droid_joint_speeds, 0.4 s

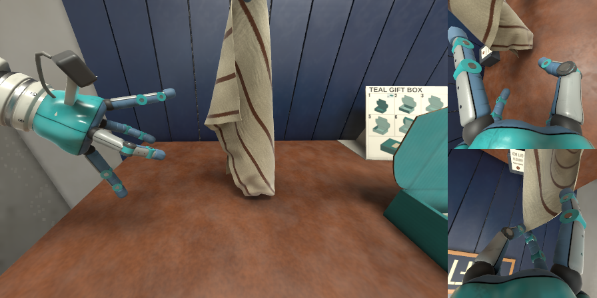R joints 96 39 -51 110 61 -101 11, 492 -59 465, 72 10 -68, 17 93 33, 0, tips 0 0 123, 76 0 122, 0 8 126, -75 0 122. L joints 66 73 -83 135 -142 23 -40, 396 123 208, 40 -71 -58, -84 -54 8, 70, tips 0 42 124, 93 0 111, 0 -42 124, -95 0 110. Torso joints 502. Base. Head 0 28. Camera 167 0 324, 88 0 -47, 0 -100 0

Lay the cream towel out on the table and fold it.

[0.09, 0.01, -0.10, -0.04, 0.04, 0.01, 0.53, 1.00, 0.000, 0.000, 0.000, 0.000, 0.000, 0.000, 0.000, 0.000, 0.000, 0.000, 0.000, 0.000, 0.08, 0.06, -0.09, -0.04, 0.04, -0.20, -0.16, 0.44, 0.000, 0.000, 0.000, 0.000, 0.000, 0.000, 0.000, 0.000, 0.000, 0.000, 0.000, 0.000, -0.003, 0.000, 0.000, 0.000, 0.00, 0.00]
